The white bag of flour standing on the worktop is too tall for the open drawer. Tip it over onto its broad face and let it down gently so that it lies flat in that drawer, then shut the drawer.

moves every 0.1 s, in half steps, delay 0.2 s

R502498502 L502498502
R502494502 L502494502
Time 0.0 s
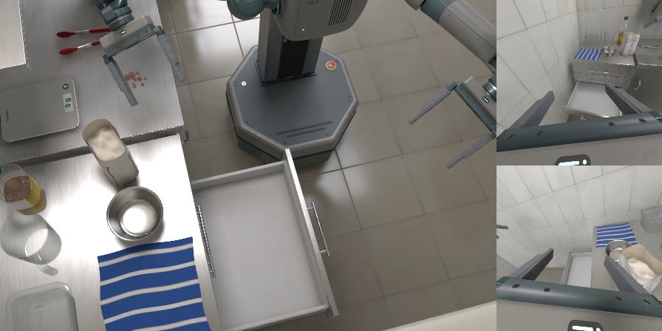C569 R451790404546548425412539472128e414777538 L615795374427548451442496582128e696827452

R502484502e500486498 L502484502e500488500
R500470504e500472498 L500470504e500474500
R500454504e500456498 L500454504e500458500
R500438504e500444498 L500438504e498444498
R500430504e500438496 L502432504e498438498
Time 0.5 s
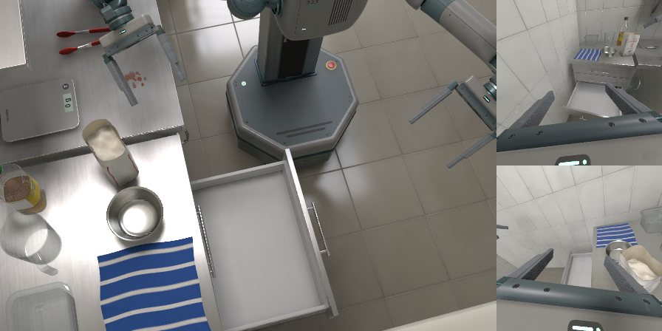C569 R451789404546548425412539472128e414776538 L615793374427548451442496582128e696825452

R502430502e500436496 L502430502e498436498
R502434502e500438496 L502434502e498438498
R502438502e500440498 L500438502e500440498
R502442504e500442498 L500442504e500444500
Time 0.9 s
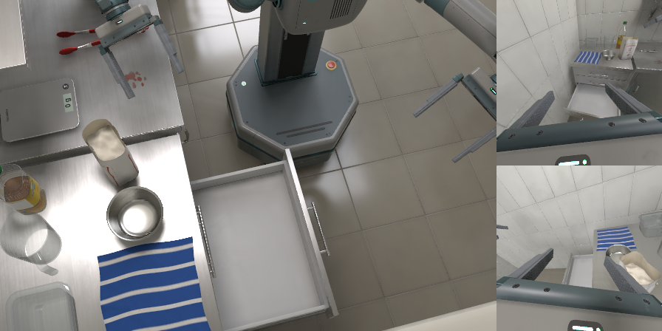C569 R451779404546548425412539472128e414767537 L615784374427548451442496582128e696816452

R502442504e500442498 L500442504e500446500
R502442504e500442498 L502442504e500446500
R500442504e500442498 L502442504e500446500
R500440504e500442498 L502442502e500444500
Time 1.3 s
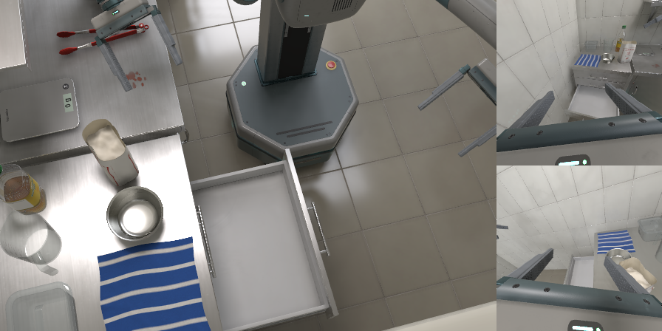C569 R451770404546548425412539472128e414758537 L615775374427548451442496582128e696807452

R500440502e500442498 L500442502e500444500
R502442502e500444498 L500444502e500446500
R502444502e500446498 L502444504e500448500
R502448504e498448498 L502448504e500452500
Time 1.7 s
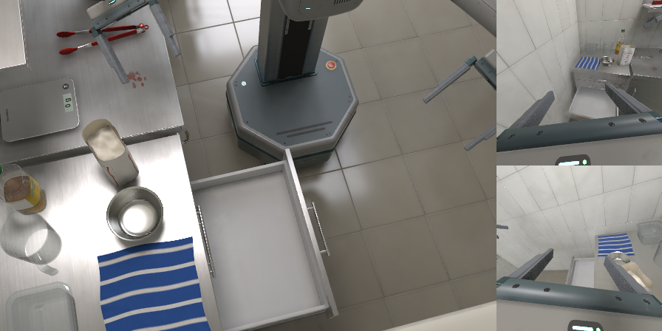C569 R451761404546548425412539472128e415749538 L615766374427548451442496582128e696798452

R502456504e498450500 L502456504e502458502
Re498464500 Le500472504
hold
hold
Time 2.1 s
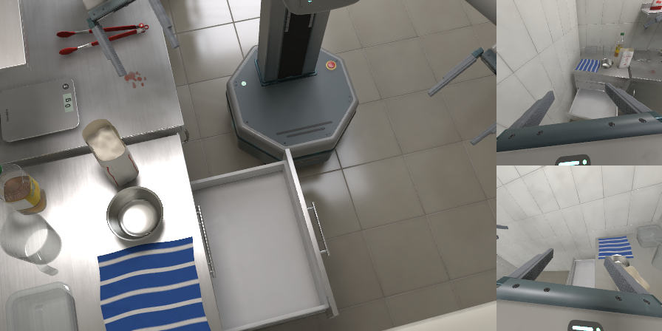C569 R451753404546548425412539472128e414741538 L615758374427548451442496582128e696790452

L502496502
hold
hold
hold
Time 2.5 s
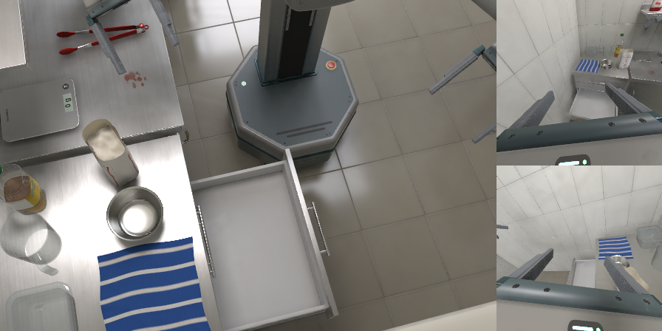C569 R451752404546548425412539472128e414739538 L615757374427548451442496582128e696788452

hold
R500498504
R500508504502500500500
R500524504508500501500e493504491
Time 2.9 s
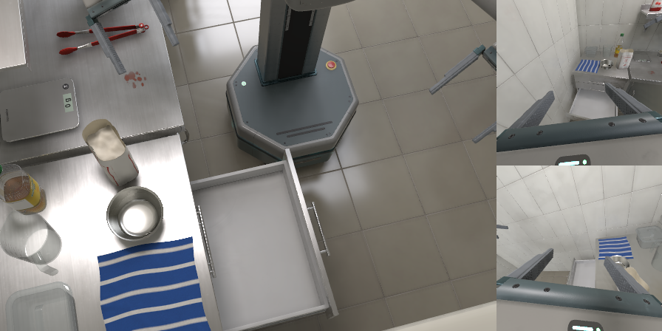C569 R451752404546548425412539472128e414739538 L615756374427548451442496582128e696788452

R501546506514500501500e488510483
R501570508522502502500e482518477
R499592510528504502500e479524472
R497612512534506503500e475530466
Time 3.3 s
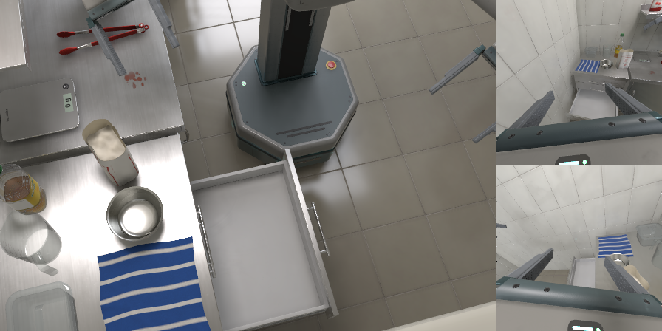C569 R451755404545550426412540473128e414739537 L615756374427548451442496582128e696788452

R493630517541506505500e470538460
R490644521545510508500e470540452
R484654525549512512500e469540446
R478660526550516516500e469544440
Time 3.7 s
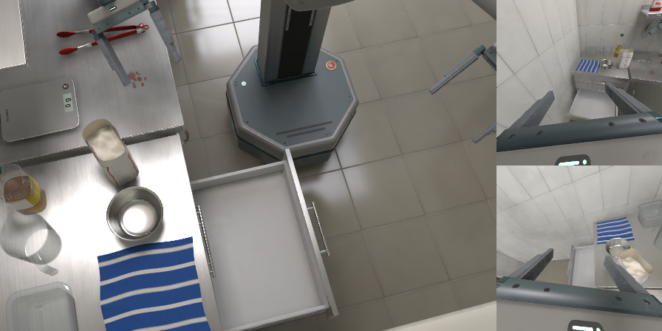C569 R450771406543562435411543482128e410744533 L615756374427548451442496582128e696788452

R474662528550520522500e468548434
R468662527548524526500e469552424
R462654525547530532500e469554422
R456644522541534537500e473556416
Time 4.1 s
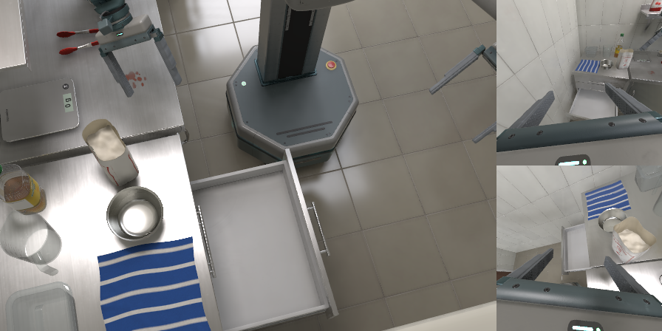C569 R447796409534580450408539499128e405751525 L615756374427548451442496582128e696788452

R451628514534538541500e474558414
R448612504524540544500e478556414
R447592495514542547500e484554407
R448572484504542548500e488554407
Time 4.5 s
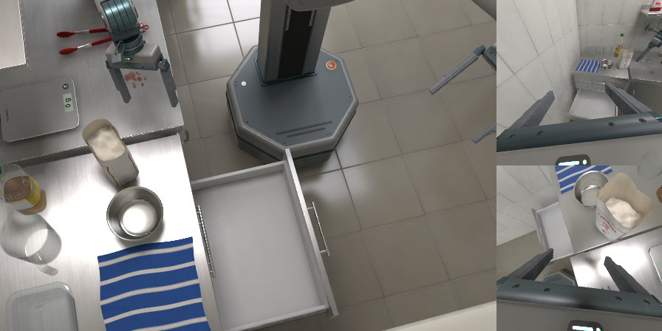C569 R441820412512594467405521523128e401760514 L615756374427548451442496582128e696788452

R452552476496542547500e492548408
R457532468486542545500e494546412
R465514461478540542500e500542412
R474500454469538539500e504540411
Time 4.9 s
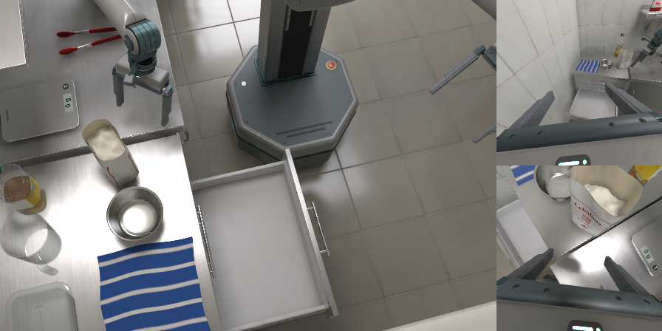C569 R433833410482595473410496544128e399768500 L615756374427548451442496582128e696788452

R482488453465534535500e505538417
R490478453461530532500e507532423
R498470456460526526500e510526429
R505466459460522522500e509520437
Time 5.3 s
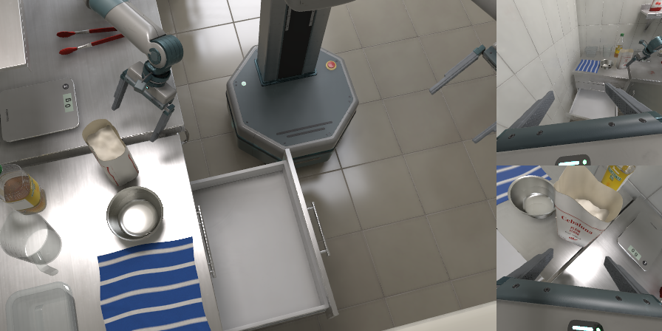C569 R427835404457584468424485563128e399774488 L615756374427548451442496582128e696788452

R507466465461520515500e511518443
R510468471465516513500e508516451
R508472477471512509500e509514461
R509478485478508506500
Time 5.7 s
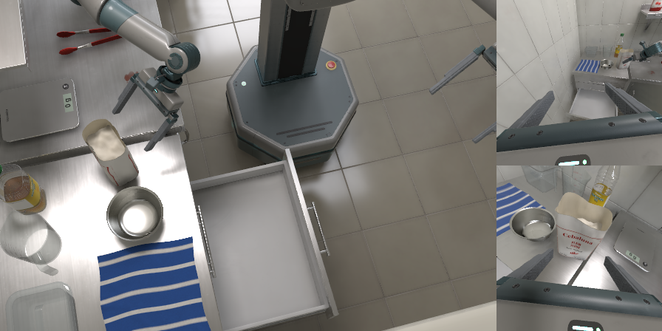C569 R427831397442570458435491575128e400778478 L615756374427548451442496582128e696788452

R505484492484506503500
R504490498
R502494500
hold
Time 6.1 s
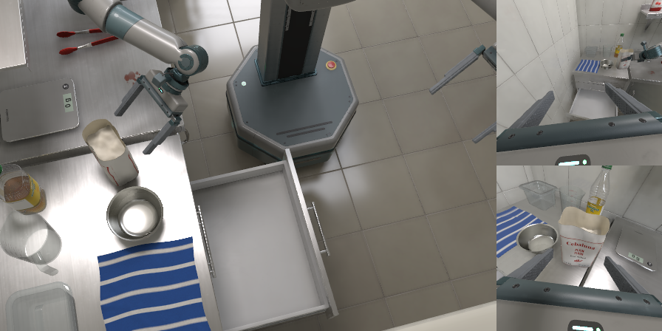C569 R428827393437562453439499579128e401780474 L615756374427548451442496582128e696788452

hold
hold
hold
R502496504
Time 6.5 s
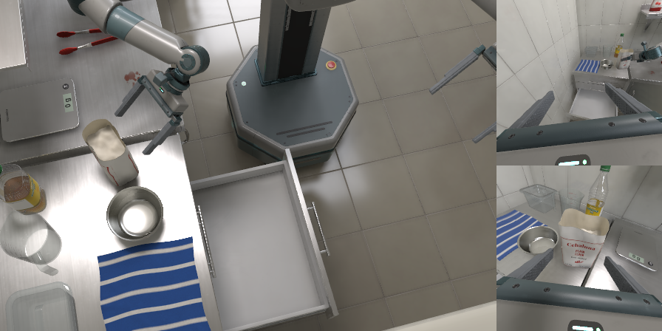C569 R428827393436560452440500580128e401780473 L615756374427548451442496582128e696788452

R502494504
hold
R502496504
hold
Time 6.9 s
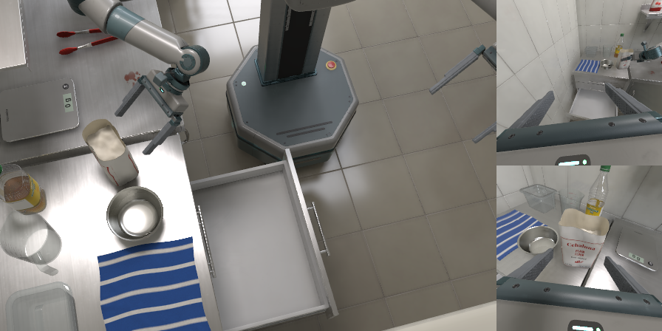C569 R428827393436560452440500580128e401780473 L615756374427548451442496582128e696788452

hold
R485510493
R468524481
R453536470
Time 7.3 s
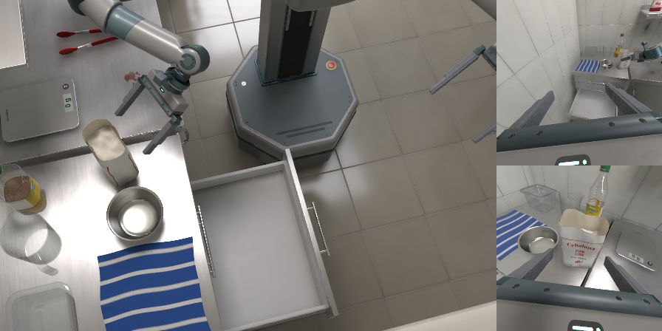C569 R428827393436560452440500580128e401780473 L615756374427548451442496582128e696788452

R447544464
R445548463
R444548461
R446548460
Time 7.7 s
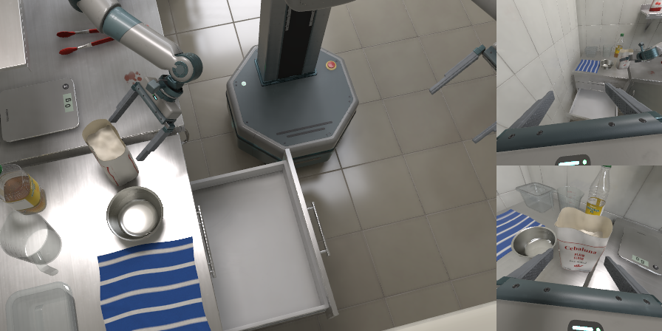C569 R423832389436561452440500580128e401779475 L615756374427548451442496582128e696788452

R447548462
R451544466
R457538470
R472524480
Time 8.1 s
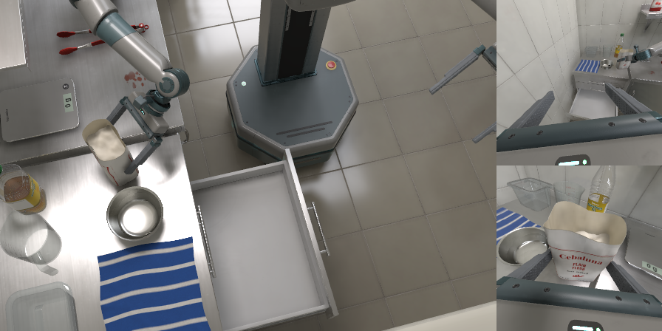C569 R414840383436561452440500580128e400779476 L615756374427548451442496582128e696788452

hold
hold
hold
hold
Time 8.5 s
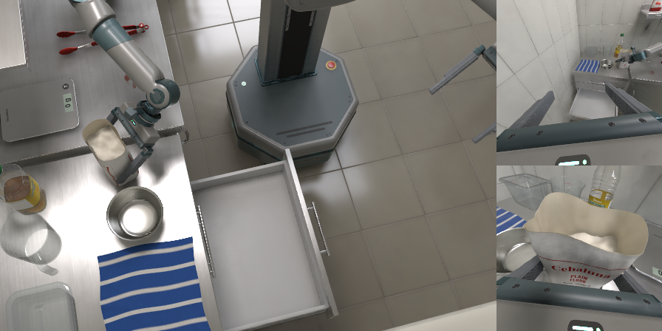C569 R408845379436560452440500580128e401780475 L615756374427548451442496582128e696788452

R502498502500500502460
R502498502500500502460
R502498502500500500460
R502498500500498500490
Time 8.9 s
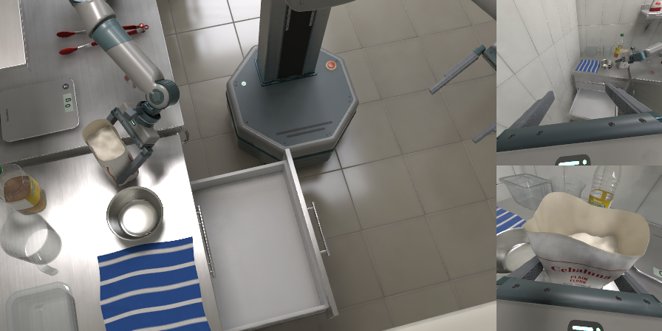C569 R408845379436560452440500580122e401780475 L615756374427548451442496582128e696788452

R502498500500498500490
R502498500500498500490
R502498502500500500490
hold
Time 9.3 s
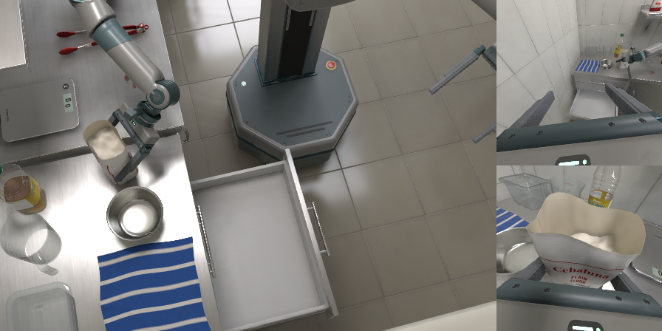C569 R408845379436560452440500580113e401780475 L615756374427548451442496582128e696788452

hold
hold
R502488500
R502474500
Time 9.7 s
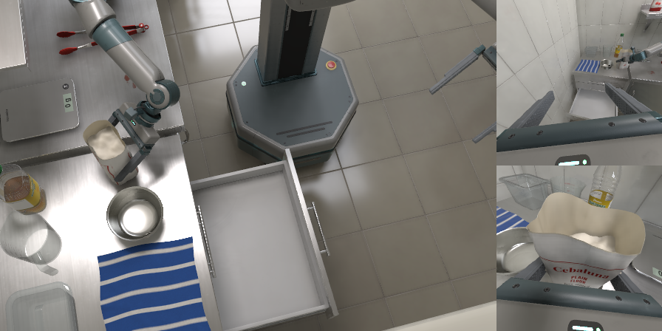C569 R408845379436560452440500580113e401780475 L615756374427548451442496582128e696788452

R502452500
R502426502
R502404504
R505386508
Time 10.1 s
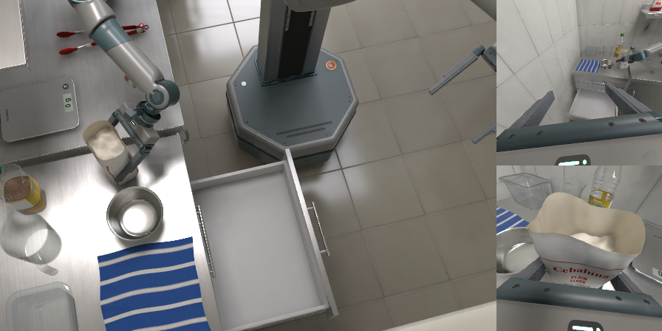C569 R408844378436561453440499580113e401780475 L615756373427548451442496582128e696788452

R505388506
R504400504
R504424504
hold
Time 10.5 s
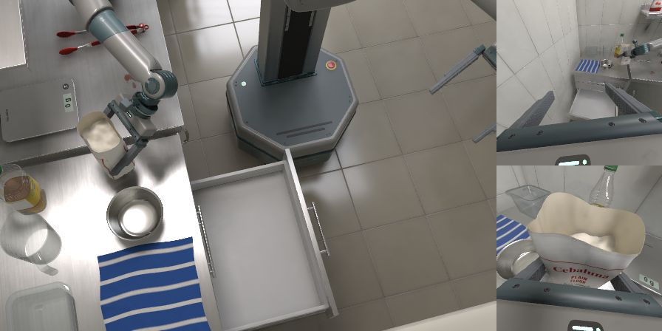C569 R408830379436561453440499580113e400778478 L615756374427548451442496582128e697788452

hold
hold
hold
R504488504
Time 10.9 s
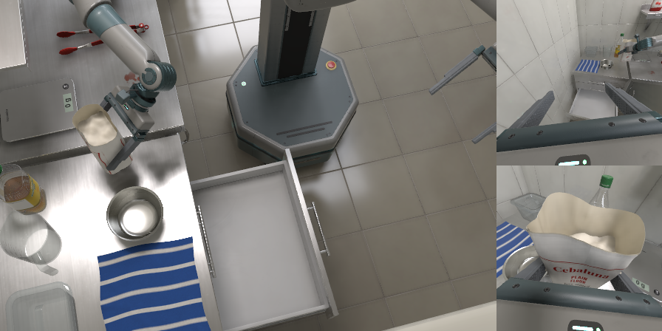C569 R408822378436561452440500580113e400777479 L615756373427548451442496582128e697788452

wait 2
R530488495500490498500
R557486485502482498500
R590486472505472494500
R611484464509466489500
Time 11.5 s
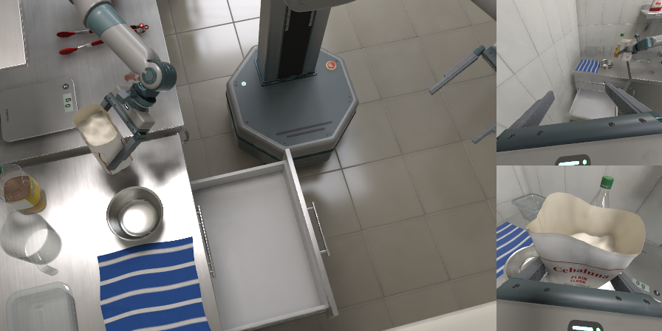C569 R409821378437561451438500579113e400777479 L615756373427548451442496582128e697788452

R627486461515460485500
R637486458517456483500
R643484458519454484500
R645484457521454484500
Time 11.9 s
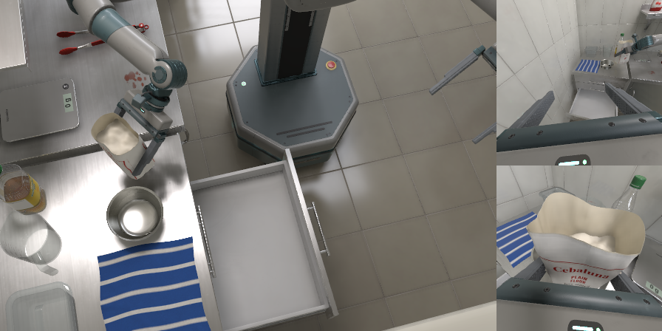C569 R426821372451567445425499566113e401779473 L615756373427548451442496581128e697788452

R647482459523454486500e534506409 Le498500496
R647482459523454488500e540504404
R645482461523454490500e546500400
R645482461523454490500e551498397 Le498502498
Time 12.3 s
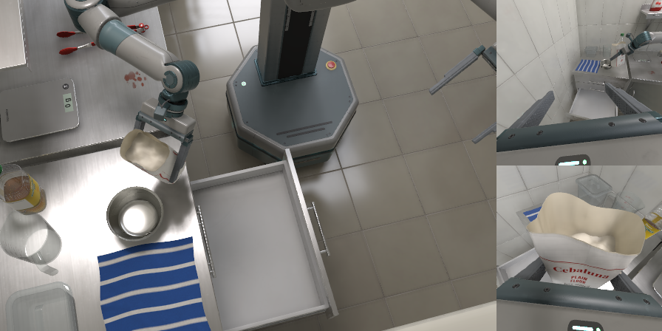C569 R448820364471577444411500546113e405780461 L615756373427548451442496582128e697788452

R643482464523454492500e557498397
R643482464524454494500e565496394 Le498502498
R642480466524454496500e575494391 Le498502498
R642482466526454498500e585490390
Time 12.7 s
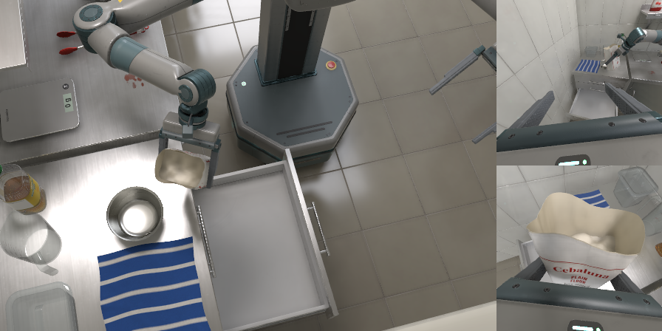C569 R470819358488586450403500522113e412780446 L615756373427548451442496582128e697788452

R642488466526454498500e589496392
R640496466526454500500e597494395
R636508468524454502500e602500401
R632522471524456504500e606502407
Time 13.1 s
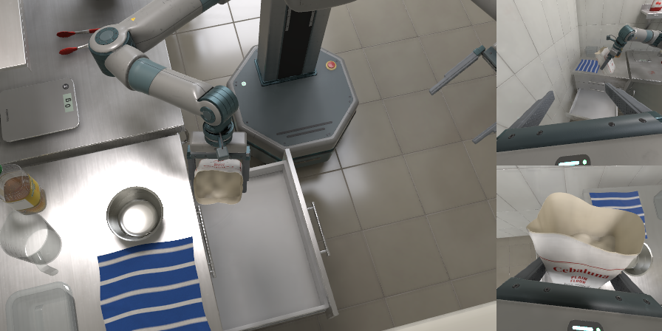C569 R491819351501592462400500497113e424779429 L615756373427548451442496581128e697788452

R624542473525456506500e605514415
R613560478525456506500e606518423
R591582486523454508500e593528438
R570602494523454510500e582540451
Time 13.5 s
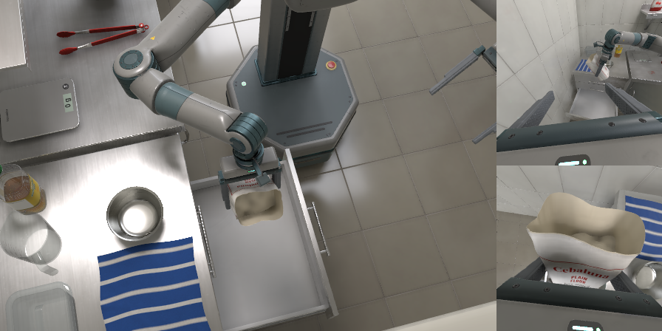C569 R511824346506597476404500473113e440780414 L615756373427548451442496581128e697788452

R544614502521454512500e569546462
R525622508521456512500e560552471
R503626514521456514500e550550478
R489628517521456516500e547550482
